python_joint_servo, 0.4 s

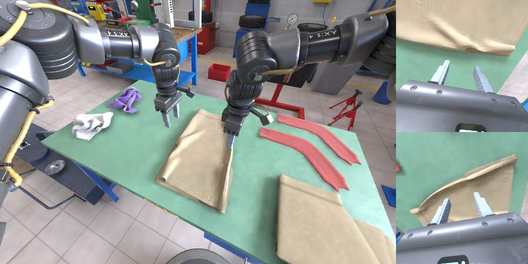R joints 117 16 -111 106 -70 21 114, 496 -121 951, 0 0 -100, -90 43 0, 55. L joints 115 5 -120 75 -70 30 43, 601 104 951, 0 0 -100, -91 42 0, 56. Torso joints 650. Base. Head 0 45. Camera 131 0 1348, 71 0 -71, 0 -100 0
right.servo_j([2.044, 0.280, -1.941, 1.855, -1.225, 0.369, 1.997])
right.gripper.move(0.055)
left.servo_j([2.001, 0.094, -2.090, 1.308, -1.218, 0.532, 0.759])
left.gripper.move(0.056)
torso.move(0.650)
base.move(0.000, 0.000, 0.000)
head.move(0.000, 0.785)

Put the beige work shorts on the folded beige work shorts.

right.servo_j([1.907, 0.214, -1.980, 1.774, -1.182, 0.254, 1.984])
right.gripper.move(0.059)
left.servo_j([1.881, 0.068, -2.084, 1.317, -1.165, 0.417, 0.815])
left.gripper.move(0.060)
